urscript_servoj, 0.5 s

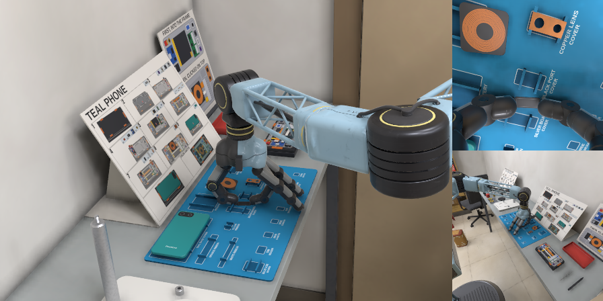R joints -67 90 -84 114 93 84 124, 643 134 3, 1 0 -100, -99 -16 -1, 25, tips 0 -25 158, 30 124 157, 0 22 160, -30 125 157. Torso joints 554. Camera 318 1273 759, 27 -85 -46, -96 -27 -7
servoj([-1.1618, 1.5700, -1.4674, 1.9839, 1.6158, 1.4707, 2.1569])
rq_move(214)
set_thumb([0.000, -0.025, 0.158])
set_index([0.030, 0.124, 0.157])
set_middle([0.000, 0.022, 0.160])
set_ring([-0.030, 0.125, 0.157])
set_torso([0.554])

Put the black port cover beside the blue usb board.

servoj([-1.1610, 1.5716, -1.4647, 1.9834, 1.6158, 1.4705, 2.1556])
rq_move(239)
set_thumb([0.000, -0.023, 0.155])
set_index([0.030, 0.116, 0.164])
set_middle([0.000, 0.015, 0.156])
set_ring([-0.030, 0.117, 0.164])
